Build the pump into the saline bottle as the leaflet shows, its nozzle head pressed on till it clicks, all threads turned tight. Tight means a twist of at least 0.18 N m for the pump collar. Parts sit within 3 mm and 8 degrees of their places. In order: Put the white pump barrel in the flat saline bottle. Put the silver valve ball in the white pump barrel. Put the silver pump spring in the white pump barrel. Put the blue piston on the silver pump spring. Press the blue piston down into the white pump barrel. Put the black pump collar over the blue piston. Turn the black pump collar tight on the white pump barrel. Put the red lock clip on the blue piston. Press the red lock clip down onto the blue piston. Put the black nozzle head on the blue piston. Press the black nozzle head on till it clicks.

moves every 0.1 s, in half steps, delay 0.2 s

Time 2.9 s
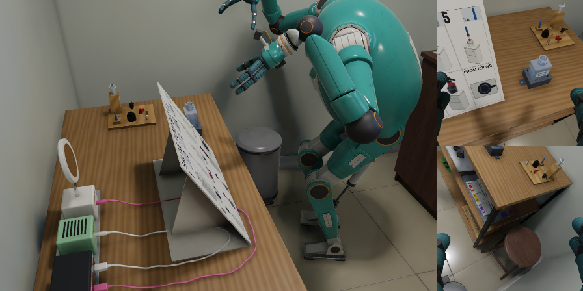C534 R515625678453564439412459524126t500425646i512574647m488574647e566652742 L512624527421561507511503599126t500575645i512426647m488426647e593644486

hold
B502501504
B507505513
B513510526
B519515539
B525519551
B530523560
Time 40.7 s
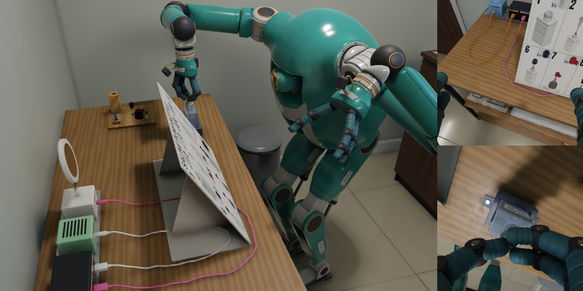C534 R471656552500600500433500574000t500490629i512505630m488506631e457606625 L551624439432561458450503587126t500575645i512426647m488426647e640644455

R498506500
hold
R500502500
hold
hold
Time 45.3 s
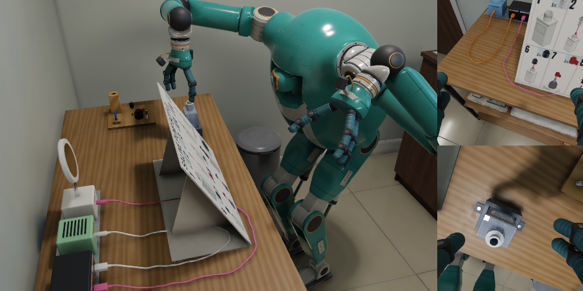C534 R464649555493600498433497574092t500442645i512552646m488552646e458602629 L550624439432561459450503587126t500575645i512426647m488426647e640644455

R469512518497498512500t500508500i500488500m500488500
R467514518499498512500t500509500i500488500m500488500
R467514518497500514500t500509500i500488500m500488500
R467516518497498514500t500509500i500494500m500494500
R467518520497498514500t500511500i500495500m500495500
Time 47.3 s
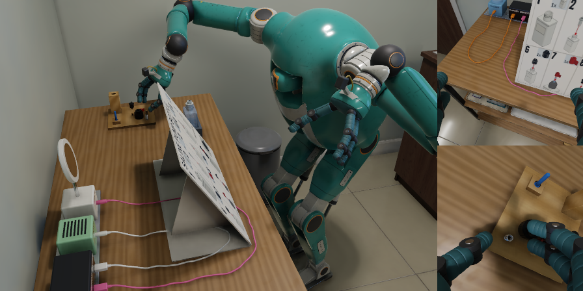C534 R432669572449585488437472572037t500472645i512526647m488526646e463609653 L551624439432561458450503586126t500575645i512426647m488426647e640644455

R496510502500500504500
hold
R498502502
hold
R500500500
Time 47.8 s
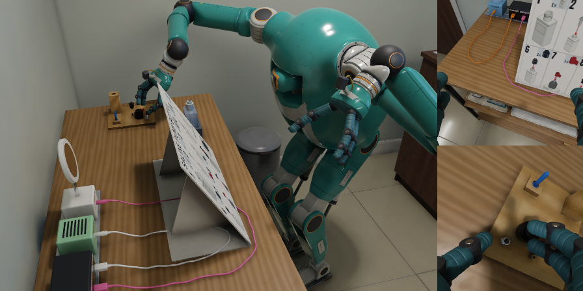C534 R431672573447584488437471572037t500472645i512526647m488526646e463611654 L551624439432561458450503586126t500575645i512426647m488426647e641644455

R500502500t500504500i500496500m500496500
R498510500t500505500i500495500m500495500
R498520502
R498530502t500505500i500495500m500495500
R496532500t500504500i500495500m500495500
R498528500t500504500i500495500m500495500
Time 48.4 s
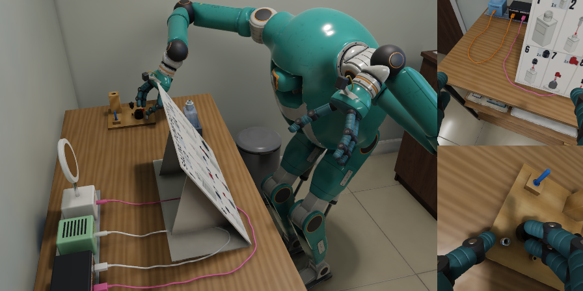C534 R431674573447584488437471572029t500477645i512522646m488522646e463612654 L551624439432561458450503587126t500575645i512426647m488426647e641644455

R500518500t500504500i500495500m500495500
R500508500t500504500i500495500m500495500
Rt500504500i500495500m500495500
Rt500504500i500495500m500495500
R500500500t500504500i500495500m500495500
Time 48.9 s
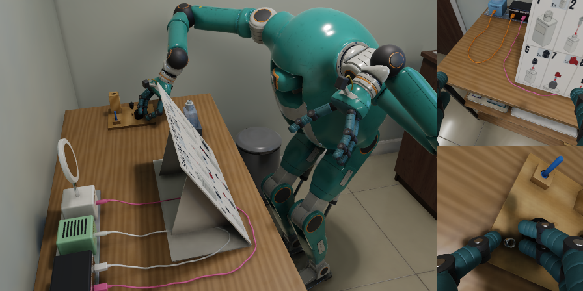C534 R430680573447584488437471572016t500482645i512516647m488516647e462615654 L551624439432561458450503587126t500575645i512426647m488426647e641644455

Rt500504500i500495500m500495500
Rt500504500i500495500m500495500
Rt500504500i500495500m500495500
Rt500501500i500497500m500499500
Rt500501499i500500499m500498499
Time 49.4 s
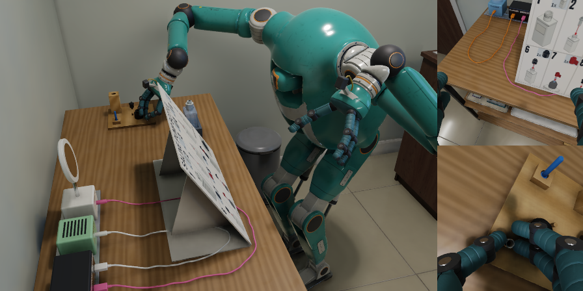C534 R430680573447584488437471572004t500488645i512509647m488510647e462615654 L550624439432561458450503587126t500575645i512426647m488426647e641644455

hold
hold
Ri500501500
hold
R500494500
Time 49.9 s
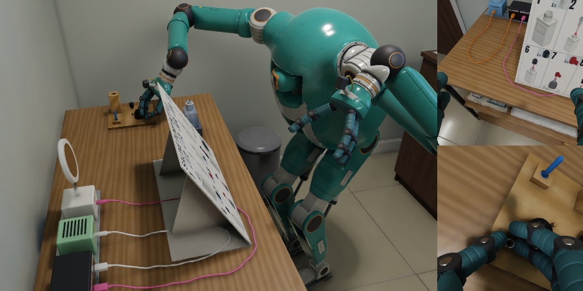C534 R430680573447584488437471572003t500488645i512507646m488509647e462615654 L550624439432561458450503587126t500575645i512426647m488426647e641644455

R500484500500498500500
R502468498502492500500
R504454498504484500500
R510436497506470498500
R518422493508458498500e517450527
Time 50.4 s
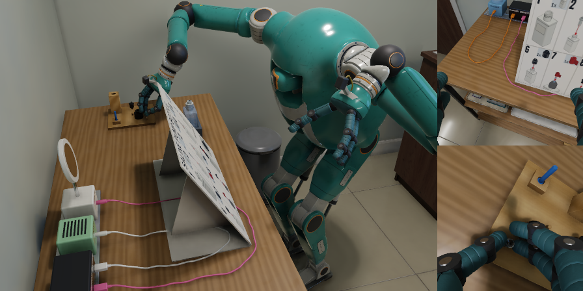C534 R430675573447584487434470569003t500488645i512507646m488509647e463613654 L550624439432561458450503586126t500575645i512426647m488426647e641644455

R531416488510446501500
R543420482512438503500
R553424479512434505500
R561432473508434506500
R568442469506434508500
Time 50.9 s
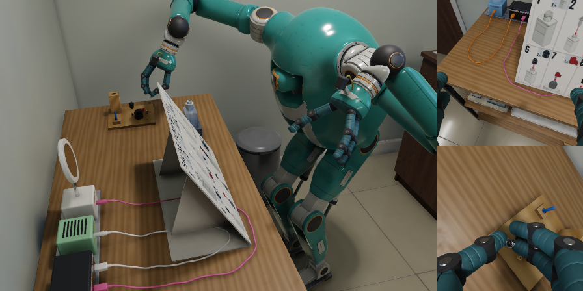C534 R437656570455585473413465535003t500488645i512507646m488509647e467602661 L551624439432561458450503587126t500575645i512426647m488426647e641644455

R574452468505436510500
R578466464503436512500
R582480462501436514500
R576502464499438518500e498496496
R568520469497440518500e498504494
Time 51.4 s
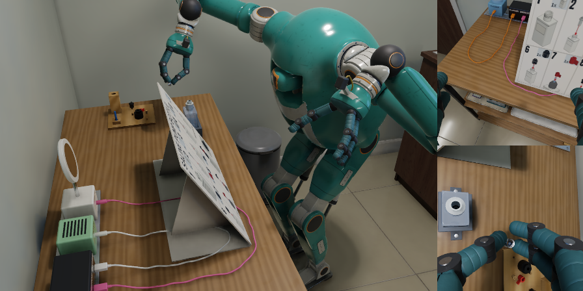C534 R459641560472584453415456471003t500488645i512507646m488509647e469597662 L551624439432561458450503586126t500575645i512426647m488426647e641644455

R551534479497450516500
R533540486497464512500
R516534493498478506500
R504522496498490502500
R500510500
